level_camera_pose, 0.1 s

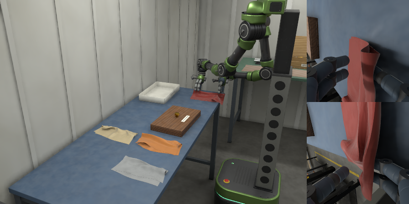R 508 784 2091, -31 67 -67, 28 74 61, 26, tips 0 -22 145, 12 22 146, -12 21 146. L 348 785 2162, -31 65 -69, 27 76 59, 27, tips 0 22 145, 12 -21 146, -12 -21 146. Base. Camera 1690, 0 38 93, 100 1 0
R627696773469567433528574561026t500500500i500500500m500500500 L587696791469565431527576559027t500500500i500500500m500500500 B500500500

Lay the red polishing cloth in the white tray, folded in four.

R629694776470567433531574560026 L588695794i500499500
